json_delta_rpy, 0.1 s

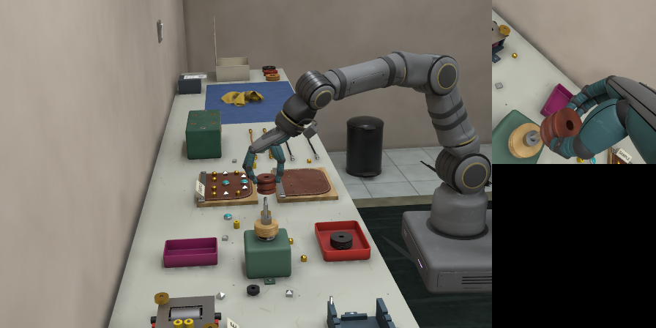R 542 182 222, 0 0 -100, 100 -5 0, 34, tips 13 13 104, 20 60 105, 5 61 105. Base. Camera 529 1331 691, 4 -93 -35, -100 -3 -4

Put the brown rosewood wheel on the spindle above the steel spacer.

{"arm": {"grip": 0.25}}
